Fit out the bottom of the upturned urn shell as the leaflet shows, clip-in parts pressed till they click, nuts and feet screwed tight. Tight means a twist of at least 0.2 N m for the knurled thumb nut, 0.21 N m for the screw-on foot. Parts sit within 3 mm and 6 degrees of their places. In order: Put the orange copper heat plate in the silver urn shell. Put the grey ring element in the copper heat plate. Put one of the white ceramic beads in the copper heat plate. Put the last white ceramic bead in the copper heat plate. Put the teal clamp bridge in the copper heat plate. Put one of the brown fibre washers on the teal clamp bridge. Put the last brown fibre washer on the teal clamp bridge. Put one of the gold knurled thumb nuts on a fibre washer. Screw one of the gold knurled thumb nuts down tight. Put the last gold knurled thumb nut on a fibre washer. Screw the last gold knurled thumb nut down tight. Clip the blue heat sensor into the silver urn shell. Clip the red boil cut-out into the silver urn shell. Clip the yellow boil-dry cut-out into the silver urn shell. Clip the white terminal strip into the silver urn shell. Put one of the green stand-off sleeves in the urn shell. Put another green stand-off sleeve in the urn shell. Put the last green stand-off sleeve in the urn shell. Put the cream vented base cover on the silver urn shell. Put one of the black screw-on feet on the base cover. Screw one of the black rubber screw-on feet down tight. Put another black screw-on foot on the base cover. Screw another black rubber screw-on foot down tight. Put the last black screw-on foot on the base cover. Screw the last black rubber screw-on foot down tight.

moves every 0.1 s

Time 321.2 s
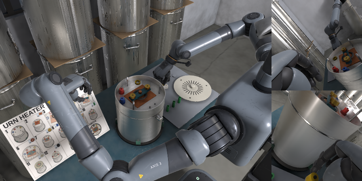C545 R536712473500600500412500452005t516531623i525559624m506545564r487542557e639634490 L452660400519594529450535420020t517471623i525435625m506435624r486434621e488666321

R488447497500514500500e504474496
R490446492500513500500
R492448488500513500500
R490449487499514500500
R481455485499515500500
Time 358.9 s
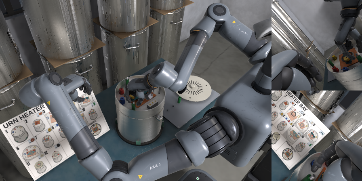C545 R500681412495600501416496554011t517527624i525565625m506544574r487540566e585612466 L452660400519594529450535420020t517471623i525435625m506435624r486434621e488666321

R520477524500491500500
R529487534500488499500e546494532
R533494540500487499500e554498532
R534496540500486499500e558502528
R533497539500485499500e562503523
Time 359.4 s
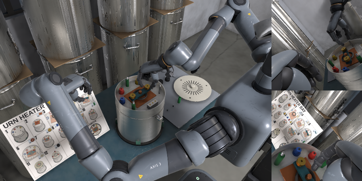C545 R515673431495600500406495535015t516524624i525568625m506544575r487540567e611610481 L452660400519594529450535420020t517471623i525435625m506435624r486434621e488666321

R533496539500485499500e563503516
R533498539500486499500e561504509
R533503538500485499500e559505503
R533510537500484499500
R532517535500484499500
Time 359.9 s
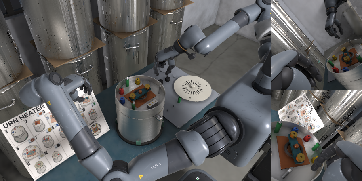C545 R534674452496600500400496506015t516524624i525568625m506544575r487540567e644613485 L452660400519594529450535420020t517471623i525435625m506435624r486434621e488666321

R530527530500484499500
R527534526500484499500
R524539522501484499500
R521543519501485499500
R520545516501486499500e504509501
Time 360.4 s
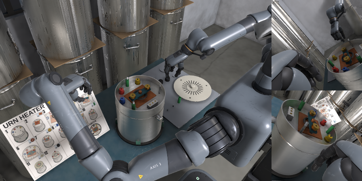C545 R549693465498600499403498476015t516524624i525568625m506544575r487540567e659620483 L452660400518594529450535420020t517471623i525435625m506435624r486434621e488666321

R520545516501486499500
R520544516501486499500
R520544516500486499500
R520543515500486499500
R519542514501486499500
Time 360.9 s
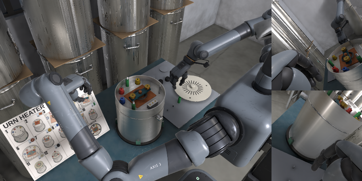C545 R560718474500600499413499452015t516524624i525568625m506544575r487540567e658627485 L452660400518594529450535420020t517471623i525435625m506435624r486434621e488666321

R515533512501488500500
R510522508501492500500
R506512505501496500500
hold
hold
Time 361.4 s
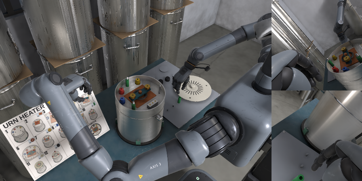C545 R565729478500600500419500441015t516524624i525568625m506544575r487540567e657633486 L452660400518594529450535420020t517471623i525435625m506435624r486434621e488666321

R499501499
R500507496e494501502
R500514493e494502502
R500519493e491506503
R500522494e492509503
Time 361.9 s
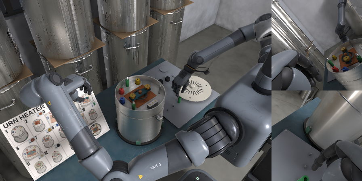C545 R565735475500600500420500441015t516524624i525568625m506544575r487540567e654634487 L452660400518594529450535420020t517471623i525435625m506435624r486434621e488667321

R500520497
R500516499
R501509500
hold
hold
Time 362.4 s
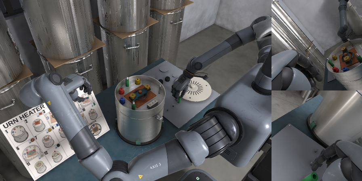C545 R565742474500600500419500441015t516524624i525568625m506544575r487540567e652638488 L452660400518594529450535420020t517471623i525435625m506435624r486434621e488667321

Rt501504500i500497500
Rt500506500i499495500
Rt500506500i499495500
Rt500505500i500494500
Rt500504500i499494500
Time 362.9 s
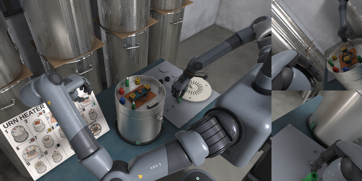C545 R565742475500600500419500441006t517531624i525562625m506544575r487540567e652637488 L452660400518594529450535420020t517471623i525435625m506435624r486434621e488667321

Rt500504500i499494500
Rt500501499i500498499
Rt501505498i500495497m500500499r500500499
Rt501508498i499493497m500500497r500500497
Rt501508498
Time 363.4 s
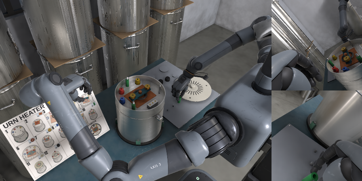C545 R565742475500600500419500441003t516532623i525559624m506544573r487540565e652637488 L452660400518594529450535420020t517471623i525435625m506435624r486434621e488667321

Rm500500497r500500497
Rm500500497r500500497
Rm500500497r500500497
R500498500m500500497r500500497
R500490500
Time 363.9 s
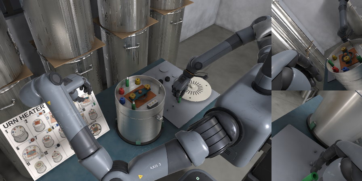C545 R565741474500600500419500441003t516533623i525560625m506544569r487540560e652637488 L452660400518594529450535420020t517471623i525435625m506435624r486434621e488667321

R499479499m500500497r500501497
R495468497500498500500
R490460493500496500500
R485456488500495499500m500500497r500501498e497484499
R480455485500493499500e493482500
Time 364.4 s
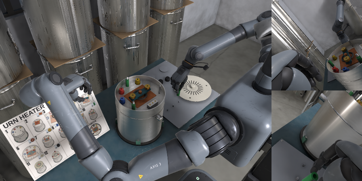C545 R559721471500600501423500436003t516533623i525560625m506544565r487542557e655630487 L452660400518594529450535420020t517471623i525435625m506435624r486434621e488666321

R477455484499493500500e488485501
R477455484499493500500
R478454484500492500500
R479455484500492500500
R478455484499493500500e481487500
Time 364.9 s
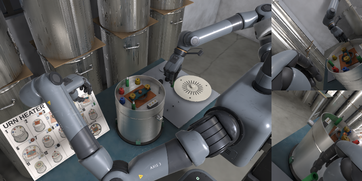C545 R547696462500600501433500425003t516533623i525560625m506544564r487542556e648623487 L452660400518594529450535420020t517471623i525435625m506435624r486434621e488666321

R477455485499493500500e479487500
R477455484500493500500e478487499
R478455483500493500500e476486498
R478457480500492500500
R478462476500492500500
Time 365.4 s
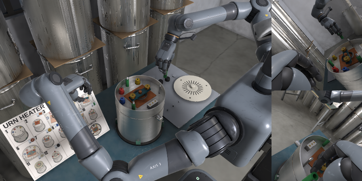C545 R535671452500600501445500417003t516533623i525560625m506544564r487542556e635615487 L452660400518594529450535420020t517471623i525435625m506435624r486434621e488666321

R481475468499493500500
R485490462499493500500
R490503471500495500500e481497497
R496510484e490498498
R499507495
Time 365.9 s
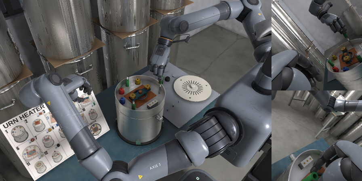C545 R529669438500600500452500412003t516533623i525560625m506544564r487542556e623613485 L452660400518594529450535420020t517471623i525435625m506435624r486434621e488666321

hold
hold
hold
R500501499
R501503500t502507498i499492497m500501500r500501500
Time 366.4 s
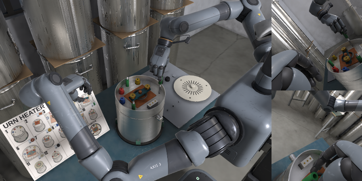C545 R528670438500600500452500412003t516533623i525560625m506544564r487542556e623613485 L452660400518594529450535420020t517471623i525435625m506435624r486434621e488666321

R501505500
R500505501
R500505500
R500505500
R500506500
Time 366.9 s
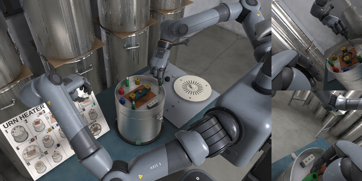C545 R529673438500600500452500412003t516532623i525559624m506545564r486543556e623615486 L452660400518594529450535420020t517471623i525435625m506435624r486434621e488666321

R500506500
R500505500
R500503500
hold
hold
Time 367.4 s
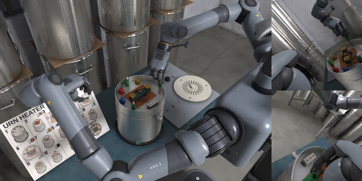C545 R528675438500600500452500412003t516532623i525559624m506545564r486543556e622616486 L452660400518594529450535420020t517471623i525435625m506435624r486434621e488666321

R500507500
R500515500
R501520500
R501521500e497505501
R500519500e496503500
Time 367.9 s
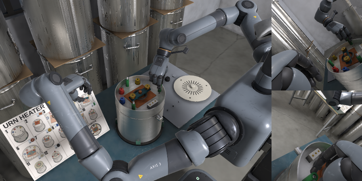C545 R529684438500600500452500412003t516532623i525559624m506545564r486543556e621618487 L452660400518594529450535420020t517471623i525435625m506435624r486434621e488666321

R500515500t502506499i500495499
R500508500t501502500i500498500
Rt500499500i500501500
Rt500499500
Rt500498500i500502500
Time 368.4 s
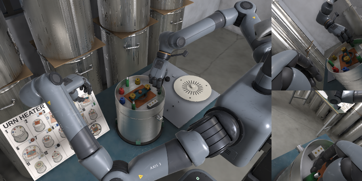C545 R528687438500600500452500412006t517531624i525561625m506545564r486543556e621619487 L452660400518594529450535420020t517471623i525435625m506435624r486434621e488666321

Rt500498500i500502500
Rt500496500i501504500
Rt500497500m500500502r500499502
Ri500503500m500499505r500499505
Ri500502500m500498507r500497507
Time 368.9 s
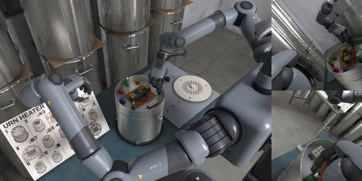C545 R528687438500600500452500412011t516527624i525565625m506544567r487542560e621619487 L452660400518594529450535420020t517471623i525435625m506435624r486434621e488666321

R501499500m500499508r500498507
R500493500i500501500r500499505
R500485499t500499500m500501504r500500503
R500477499m500500502r500500502
R500473500
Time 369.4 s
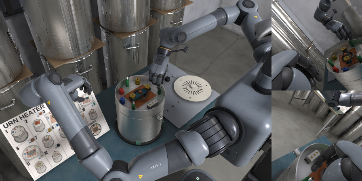C545 R529679438500600500452500412012t516526624i525566625m506544574r487540566e622618486 L452660400518594529450535420020t517471623i525435625m506435624r486434621e488666321

R500477500
R500485500
R500492500
Re500496499
hold
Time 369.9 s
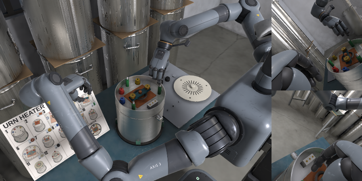C545 R528673438500600500452500412012t516526624i525566625m506544575r487540567e622615486 L452660400518594529450535420020t517471623i525435625m506435624r486434621e488666321

hold
Ri500501500
Rt500496501i501506501m500500504
Rt500484502i502517502m500502520
Rt500471501i503530501m500523542
Rt501467498i503530499m500555545
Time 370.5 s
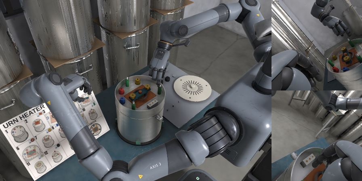C545 R529674438500600500452500412036t516512626i527583627m506546596r487540567e622615486 L452660400518594529450535420020t517471623i525435625m506435624r486434621e488666321

Rt501475496i502520497m500555529
Ri501512497m500541509
Rm500519499
Rm500509499
Rt500502501i500499501m500501500
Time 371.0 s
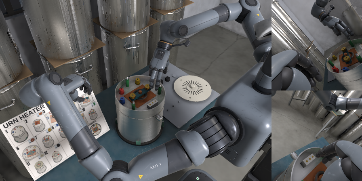C545 R529674438500600500452500412096t517487622i529606623m506605625r487540567e622615486 L452660400518594529450535420020t517471623i525435625m506435624r486434621e488666321

R502500506500502500500t500512502i499490502m500493500
R503500516500505500500t500518502i499489501m500488500
R508503528500510500500i499490500m500489500
R513507537500515500500t500510500i499494499m500488500
R519513539500518500500t500510500i499493499m500488500e535499500
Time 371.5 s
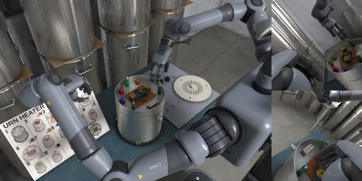C545 R532675449500600500439500420071t517505624i528592625m506593625r487540567e631616487 L452660400519594529450535420020t517471623i525435625m506435624r486434621e488666321

R524519537500518500500t500513500i499489500m500488500e538499498
R527523533500518500500t500512500i499490500m500488500e540502497
R530528529500519500500t500510500i499489500m500488500e540503495
R533531527501519500500t500501500i499489500m500495500
R534532527501518500500t500502500i500495500m500495500
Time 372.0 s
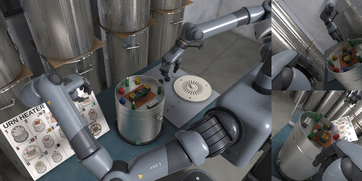C545 R547689467500600500415500447040t517520624i526577625m506575625r487540567e653617484 L452660400519594529450535420020t517471623i525435625m506435624r486434621e488666321

R533532527500518500500t500498500i500498500m500499500
R533532527500519500500t500504499i500499499m500497499r500500499
R533532527500519500500t500502500i500497500m500498500r500501500
R533532527500518499500t500504499r500500499
R533532527501518499500t500506499i500496500m500497500r500500498
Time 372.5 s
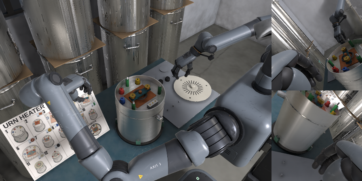C545 R566707482500600499402500480035t517521624i526573625m506572625r487541566e670621478 L452660400518594529450535420020t517471623i525435625m506435624r486434621e488666321

R533532527501519500500t499500500i500499500m500501500r500500501
R533531527500519500500m500501500r500500501
R534531528501519500500
R533531528501518500500i500501500
R532530527501517500500
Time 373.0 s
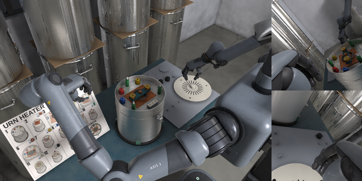C545 R584724497500600500401500516034t516522624i526572625m506572625r487540567e679625473 L452660400518594529450535420020t517471623i525435625m506435624r486434621e488666321

R526524522501514500500
R518517514500510500500
R510509508500506500500
hold
hold
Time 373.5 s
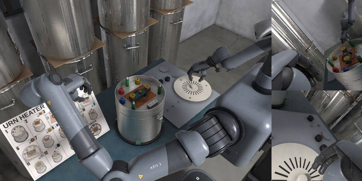C545 R593733504500600500405500532034t516522624i526572625m506572625r487540567e681628472 L452660400518594529450535420020t517471623i525435625m506435624r486434621e488666321

hold
R499501500
R497507498
R494513497
R493519497
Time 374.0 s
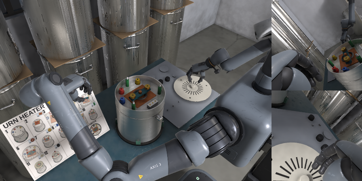C545 R591735503500600500405500532034t516522624i526572625m506572625r487540567e680630473 L452660400518594529450535420020t517471623i525435625m506435624r486434621e488666321

R495522498
R497520498
R499515499
R500508500
hold
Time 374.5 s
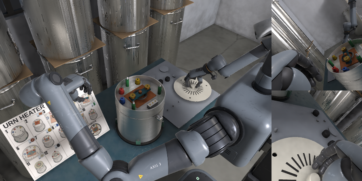C545 R590745502500600500405500532034t516522624i526572625m506572625r487540567e678639476 L452660400518594529450535420020t517471623i525435625m506435624r486434621e488666321

hold
Rt500503500i500497500m500497500
Rt500506500i499495500m500495500
Ri499495500m500495500
Rt500502500i499494500m500495500
Rt500498500i499494500m500495500
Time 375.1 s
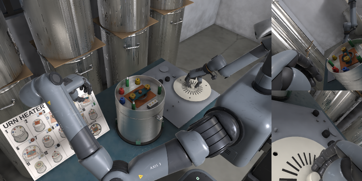C545 R590745502500600500405500532024t516526624i525567625m506567625r487540567e678639476 L452660400518594529450535420020t517471623i525435625m506435624r486434621e488666321

Ri499494500m500495500
Rm500495500
Ri500500499m500495500
Rm500495500
Rt501502500i500499500m500499500
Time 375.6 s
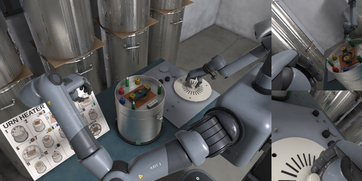C545 R590745502500600500405500532022t516523624i525563624m506560625r487540567e678639476 L452660400518594529450535420020t517471623i525435625m506435624r486434621e488666321

Rt501510498i500495499m500497498r500500499
Rt501515496i499492498m500496497r500500497
Rt501512498i500495499m500496498
Rt501512498i500494499m500495498r500500497
Rt501514497i499493498m500494497r500500497
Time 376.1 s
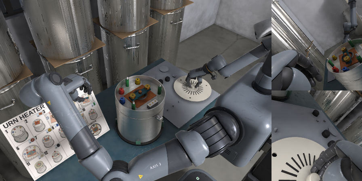C545 R590745502500600500405500532018t516526624i525561625m506560624r487540563e678639476 L452660400518594529450535420020t517471623i525435625m506435624r486434621e488666321

Rt501515496i499492497m500493497
Rr500500497
R500498500r500500497
R500490500
R499479500r500501497
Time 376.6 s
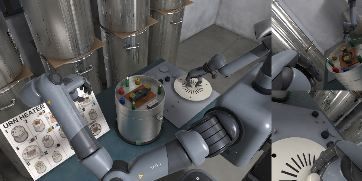C545 R590742502500600500405500532018t516526624i525561624m506560624r487540559e678637475 L452660400518594529450535420020t517471623i525435625m506435624r486434621e488666321

R493466500
R486457499t502515496
R479453499t502517495i499491497m500492496r500501499
R474454497t503519494i499490497m500491496r500502499
R471455493t503520494i499489497
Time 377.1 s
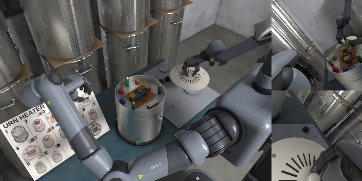C545 R579718502500600500405500532017t516527623i525561625m506560624r486543556e678625473 L452660400518594529450535420020t517471623i525435625m506435624r486434621e488666321

R471455490i499489496e492489502
R471456485
R471459479
R471461474
R472462472
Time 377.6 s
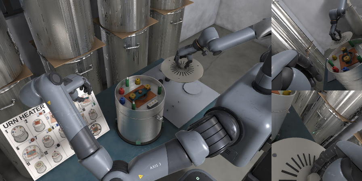C545 R564696492500600500405500532017t516527623i525561624m506560624r486543556e674621475 L452660400518594529450535420020t517471623i525435625m506435624r486434621e488666321

R472463471
R472464470
R471465469e477488509
R470466469
R468470468
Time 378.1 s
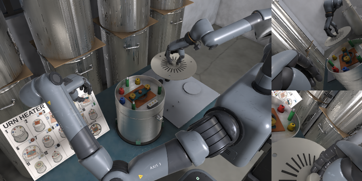C545 R548676475500600501405500532017t516527623i525561624m506560624r486543556e662616480 L452660400518594529450535420020t517471623i525435625m506435624r486434621e488666321

R467475467
R465481465
R464487463e452490507
R462493462e449490503
R462498462e447494500
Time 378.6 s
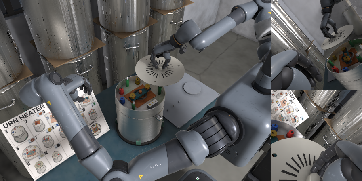C545 R527669455500600500405500532017t516527623i525561624m506560624r486543556e637610485 L452660400518594529450535420020t517471623i525435625m506435624r486434621e488666321

R462502462e446497496
R462503463e446499492
R464503464e449500488
R467503467e456500486
R477508477
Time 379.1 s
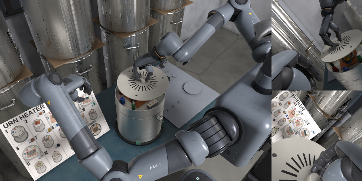C545 R507671435501600500405501532017t516527623i525561624m506560624r486543556e609609480 L452660400518594529450535420020t517471623i525435625m506435624r486434621e488666321

R489511488
R497507497
R500502501
hold
hold
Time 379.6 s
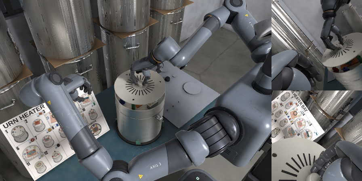C545 R506674434500600500405500532017t516527623i525561624m506560624r486543556e604611479 L452660400518594529450535420020t517471623i525435625m506435624r486434621e488666321

R501503499499500501500
R503506500499500502500
R503504500
R501501500
hold
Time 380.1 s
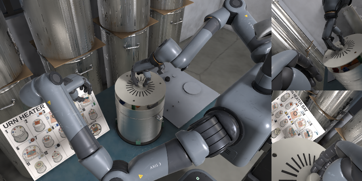C545 R506676433498600499405498532017t516527623i525561624m506560624r486543556e605613480 L452660400518594529450535420020t517471623i525435625m506435624r486434621e488666321

hold
hold
R501502500499500500500
R501504500
R500505500
